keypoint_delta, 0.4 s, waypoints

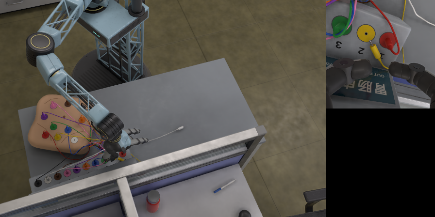R -94 1642 654, 11 99 0, 77 -8 63, 22, tips 0 -24 158, 30 125 157, 0 21 160, -30 125 157. Base. Camera 1811, 5 88 48, 100 -6 0

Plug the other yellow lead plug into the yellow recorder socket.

R509564484493501518492501504t500500500i500499500m500499500r500500500
